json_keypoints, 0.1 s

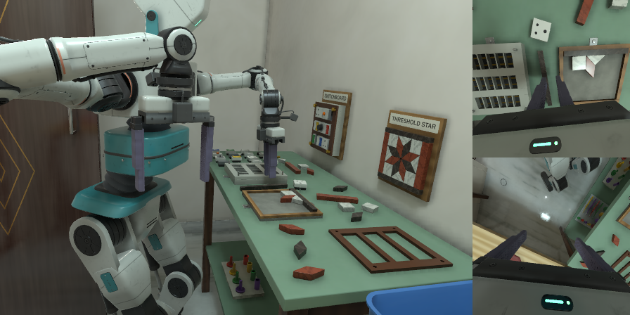R 300 -330 181, 0 0 -100, 63 78 0, 128. L 404 190 67, 8 1 -100, 59 -81 4, 25. Base. Camera 593 -890 392, -27 93 -25, 95 30 6
{"right": {"points": [300.1, -330.0, 301.4, 253.8, -387.8, 181.5, 346.7, -272.6, 181.3]}, "left": {"points": [394.0, 189.7, 186.3, 417.0, 172.2, 67.7, 390.5, 208.5, 65.7]}, "base": [0.0, 0.0, 0.000]}

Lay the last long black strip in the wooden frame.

{"right": {"points": [300.0, -330.2, 301.0, 253.6, -388.1, 181.1, 346.6, -272.9, 181.0]}, "left": {"points": [390.0, 199.8, 179.7, 405.2, 181.7, 59.9, 378.3, 217.8, 59.5]}}
